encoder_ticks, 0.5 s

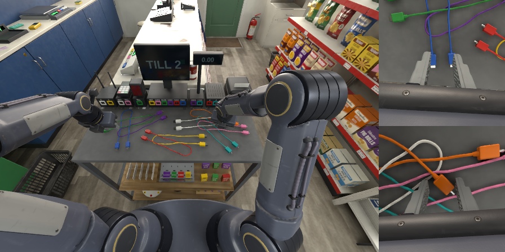R joints -29 39 -24 103 -30 29 51, 530 -171 898, 32 -12 -94, -33 -94 1, 39. L joints -13 3 -26 113 -19 42 -4, 429 330 1010, 34 0 -94, 0 -100 0, 32. Torso joints 498. Base. Head 0 52. Camera 48 1 1505, 62 0 -79, 0 -100 0
1723,2488,1770,3219,1710,2383,2632,39,1901,2080,1756,3330,1828,2524,2001,32,498,0,0,2048,2047,2636

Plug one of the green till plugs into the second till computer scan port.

1708,2428,1780,3202,1721,2457,2608,34,1901,2080,1756,3330,1828,2524,2000,32,498,0,0,2048,2046,2634
